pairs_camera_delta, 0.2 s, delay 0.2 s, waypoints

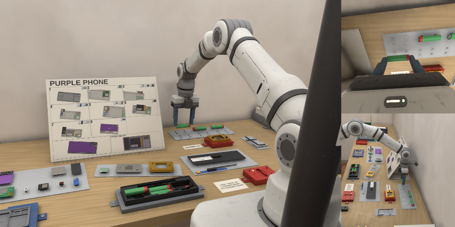R 56 38 1246, -5 94 32, 93 -7 35, 64. Camera 1299, 5 -95 -32

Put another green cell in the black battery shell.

position x=+13 y=+35 z=-119 rotation rx=-0.5 ry=-0.7 rz=-0.5 grip=-9
